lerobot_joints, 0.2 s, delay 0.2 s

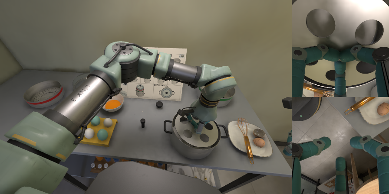R joints 134 70 -121 127 -108 111 -97, 351 -348 217, 0 0 -100, 41 -91 0, 36, tips 0 -26 146, 22 13 147, -22 13 147. L joints 96 -4 -101 85 -112 95 116, 446 -113 101, 0 0 -100, 54 84 0, 0, tips 0 6 131, 8 -5 132, -8 -5 132. Torso joints 378. Base. Head 14 44. Camera 106 17 566, 69 17 -70, 24 -97 0
{"right_j1.pos": 133.9, "right_j2.pos": 70.1, "right_j3.pos": -120.7, "right_j4.pos": 127.2, "right_j5.pos": -108.1, "right_j6.pos": 110.5, "right_j7.pos": -96.8, "right_grip.pos": 25, "right_thumb_x.pos": 0.0, "right_thumb_y.pos": -25.7, "right_thumb_z.pos": 146.3, "right_index_x.pos": 22.3, "right_index_y.pos": 13.3, "right_index_z.pos": 146.9, "right_middle_x.pos": -22.5, "right_middle_y.pos": 13.2, "right_middle_z.pos": 146.9, "left_j1.pos": 96.2, "left_j2.pos": -4.0, "left_j3.pos": -100.6, "left_j4.pos": 85.0, "left_j5.pos": -111.7, "left_j6.pos": 95.3, "left_j7.pos": 116.1, "left_grip.pos": 0, "left_thumb_x.pos": 0.0, "left_thumb_y.pos": 6.4, "left_thumb_z.pos": 131.4, "left_index_x.pos": 7.6, "left_index_y.pos": -4.9, "left_index_z.pos": 131.7, "left_middle_x.pos": -7.6, "left_middle_y.pos": -4.7, "left_middle_z.pos": 132.0, "t1.pos": 377.6, "forward.pos": 0.0, "left.pos": 0.0, "turn_left.pos": 0.0, "pan.pos": 13.9, "tilt.pos": 44.0}

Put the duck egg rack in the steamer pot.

{"right_j1.pos": 133.9, "right_j2.pos": 70.1, "right_j3.pos": -120.7, "right_j4.pos": 127.2, "right_j5.pos": -108.1, "right_j6.pos": 110.5, "right_j7.pos": -96.8, "right_grip.pos": 25, "right_thumb_x.pos": 0.0, "right_thumb_y.pos": -25.5, "right_thumb_z.pos": 146.2, "right_index_x.pos": 21.8, "right_index_y.pos": 13.4, "right_index_z.pos": 146.1, "right_middle_x.pos": -21.9, "right_middle_y.pos": 12.7, "right_middle_z.pos": 146.1, "left_j1.pos": 90.5, "left_j2.pos": -3.1, "left_j3.pos": -102.0, "left_j4.pos": 83.9, "left_j5.pos": -113.5, "left_j6.pos": 91.0, "left_j7.pos": 116.4, "left_grip.pos": 5, "left_thumb_x.pos": 0.0, "left_thumb_y.pos": -4.7, "left_thumb_z.pos": 122.4, "left_index_x.pos": -14.4, "left_index_y.pos": 5.1, "left_index_z.pos": 109.7, "left_middle_x.pos": 15.4, "left_middle_y.pos": 4.3, "left_middle_z.pos": 110.0, "t1.pos": 377.6, "forward.pos": 0.0, "left.pos": -0.2, "turn_left.pos": 0.0, "pan.pos": 14.0, "tilt.pos": 44.0}
